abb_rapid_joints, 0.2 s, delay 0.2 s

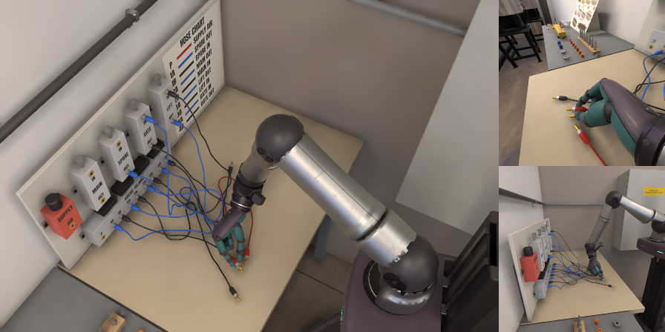R joints 23 66 -13 92 -114 -71 74, 446 -65 42, -40 50 -77, 78 62 0, 0, tips 14 36 125, 19 58 127, 7 44 67, -10 41 59, -21 40 54. Torso joints 789. Base. Camera 245 507 1280, 16 -57 -80, -96 -27 0
MoveAbsJ [22.7,65.9,-13.2,91.6,-113.8,-71.4,73.8], vmax, fine, tool0;
g_MoveTo 0.0;
Set_thumb [14.0,36.5,124.8];
Set_index [19.2,58.3,127.0];
Set_middle [6.7,43.8,66.7];
Set_ring [-9.7,40.7,59.0];
Set_little [-21.4,40.0,53.8];
Set_torso [789.1];
Set_base [0.0,0.0,0.0];

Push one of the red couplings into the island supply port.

MoveAbsJ [25.5,56.9,-12.9,102.4,-101.8,-68.1,80.2], vmax, fine, tool0;
Set_thumb [15.0,46.5,121.8];
Set_index [17.2,46.3,123.0];
Set_middle [6.7,44.9,63.5];
Set_ring [-10.2,43.1,56.7];
Set_little [-21.4,41.0,51.8];
